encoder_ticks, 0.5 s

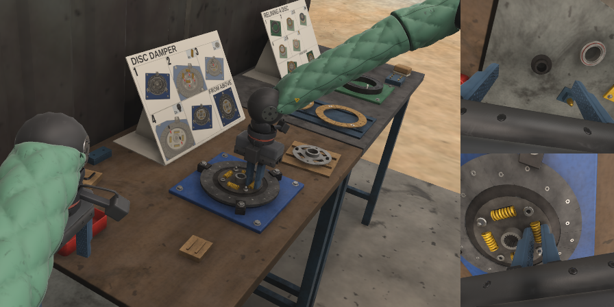R joints -20 127 -1 118 -66 55 129, 612 -523 42, 0 0 -100, -98 21 0, 13. L joints 98 35 -83 102 98 -99 69, 753 71 176, 0 0 -100, 0 100 0, 110. Torso joints 571. Camera 406 534 707, 22 -85 -48, -94 -32 12
1822,3489,2037,3389,1292,2670,3512,13,3157,2441,1099,3214,3164,921,2832,110,571

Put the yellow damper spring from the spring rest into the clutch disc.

1820,3489,2038,3389,1292,2669,3512,28,3157,2441,1099,3213,3164,921,2832,110,570
